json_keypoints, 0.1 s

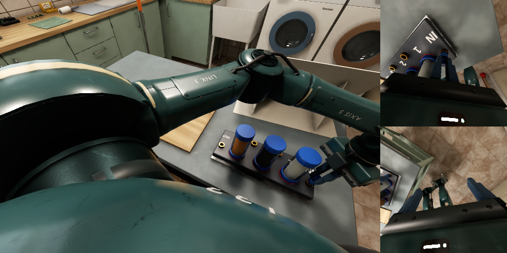R 327 -336 294, 1 -1 -100, -38 -92 1, 110. L 479 -34 79, -17 11 -98, -52 -85 -1, 11. Base. Head 50 49. Camera 80 59 519, 42 50 -76, 76 -65 0
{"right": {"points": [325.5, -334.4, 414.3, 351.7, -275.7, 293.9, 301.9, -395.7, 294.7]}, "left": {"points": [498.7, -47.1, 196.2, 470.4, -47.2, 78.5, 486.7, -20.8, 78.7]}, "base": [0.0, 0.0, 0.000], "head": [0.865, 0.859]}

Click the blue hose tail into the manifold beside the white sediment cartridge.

{"right": {"points": [325.5, -334.3, 414.4, 351.7, -275.6, 294.0, 301.9, -395.7, 294.8]}, "left": {"points": [498.7, -47.2, 186.2, 473.3, -42.5, 68.6, 483.8, -25.5, 68.7]}, "head": [0.863, 0.859]}
